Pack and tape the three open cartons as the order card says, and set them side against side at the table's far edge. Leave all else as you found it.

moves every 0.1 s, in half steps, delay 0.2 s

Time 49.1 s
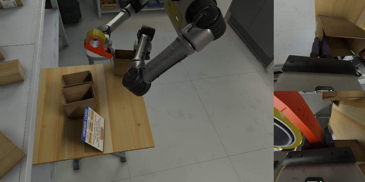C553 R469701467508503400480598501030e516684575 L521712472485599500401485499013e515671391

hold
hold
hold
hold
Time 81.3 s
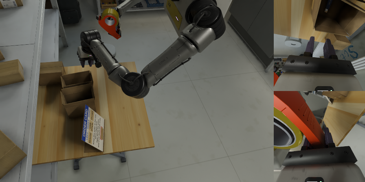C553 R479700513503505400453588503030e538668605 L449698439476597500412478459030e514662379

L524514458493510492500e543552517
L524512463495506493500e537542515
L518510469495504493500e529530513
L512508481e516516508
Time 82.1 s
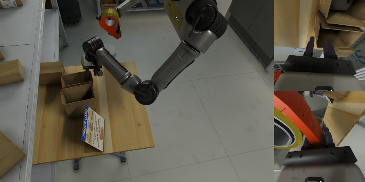C553 R479700513503505400453588503030e538668605 L457702427484599495406484470030e528680385

L500524500501500498500
L500548500
L500550500
L500536500
L500518500
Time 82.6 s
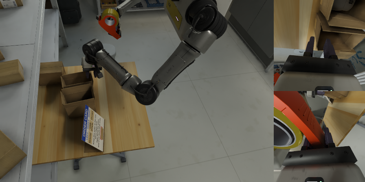C553 R479700513503505400453588503030e538668605 L456705427485599495406484469030e529681385

hold
hold
L500500500498500499470
hold
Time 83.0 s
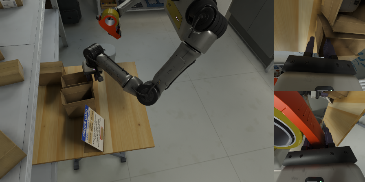C553 R479700513503505400453588503030e538668605 L457712427485599496406484469030e531682385

L499500502500500500500
hold
hold
hold
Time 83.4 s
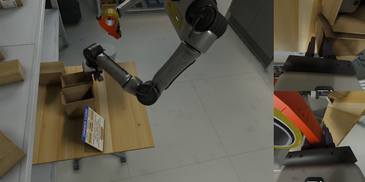C553 R479700513503505400453588503030e538668605 L457712427485599495406485470020e531682386

hold
hold
L505500503
L536500514
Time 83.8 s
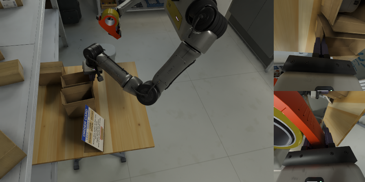C553 R479700513503505400453588503030e538668605 L457712427485599495406485470001e531682386

L569500528
L585500536
L587500537
L581500539500504500500
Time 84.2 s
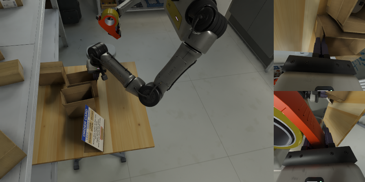C553 R478699513503505400453588503030e538668605 L464712430485599495406484470001e535685385

L578500540501506498500
L578500544501508498500
L579500547500508500500
L577502552500510500500
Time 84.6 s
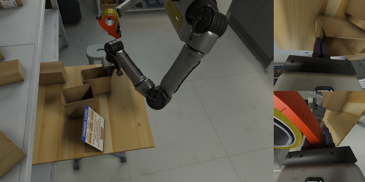C553 R479700513503505400453588503030e538668605 L482712438485599496405484472001e544690385

R496498495499500497500 L573502555501514498500
R478488477499500493500 L568500559500516500500
R457480456500500491500 L566500560500516500500
R451478442501500489500 L563500561501516498500
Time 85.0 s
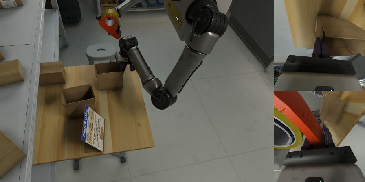C553 R478700513503504400454589503030e538668605 L499712449485599497403485479001e551694388

R454484436500500487500 L562498563501518498500
R465494433498500486500 L565500567500518500500
R475502429500500487500 L562500563500516500500e494508533
R486510426500500487500 L537500537500510500500e487500516
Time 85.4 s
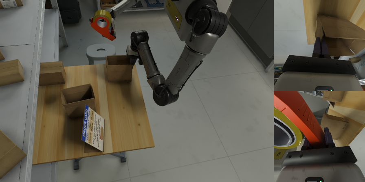C553 R469696501504504400462592503030e528672598 L513712463485599499402485492001e554697396

R492516424500502487500 L510500512e492498503
R500518421499502488500
R509518424501500489500
R515516427500500491500
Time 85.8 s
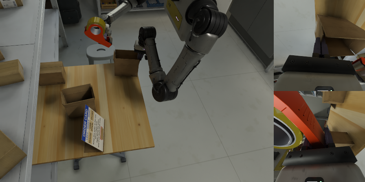C553 R466697488504504400471596503030e520678587 L522712472484599499401484499001e553698400

R516512434499500493500
R510506458
R503500486
hold
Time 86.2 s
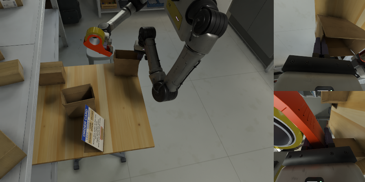C553 R468701469504503400480598502030e517683577 L522712472484599500401484499001e553698400

hold
hold
L499500497500500500540
L499500497500500500540
